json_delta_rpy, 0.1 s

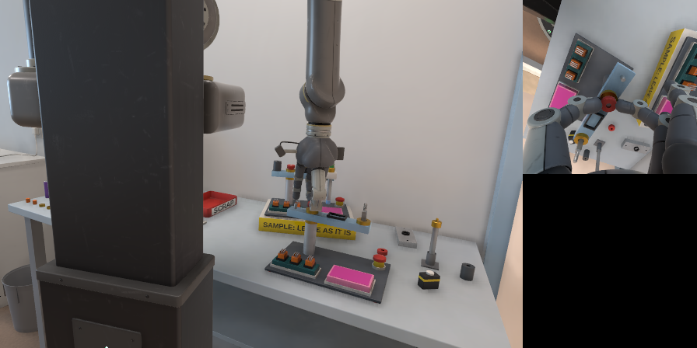R 297 -241 138, 2 1 -100, 97 23 2, 20, tips 0 -24 158, 30 98 174, 0 19 159, -30 106 171. Base. Camera -499 -290 385, 95 22 -21, 23 -97 4

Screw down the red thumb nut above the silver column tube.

{"arm": {"position": {"x": 0.4, "y": -0.2, "z": -0.1}, "rotation": {"roll": 0.0, "pitch": 0.0, "yaw": -12.4}, "grip": 0.04, "ring": {"ring_x": 0.0, "ring_y": 2.6, "ring_z": -1.5}}}
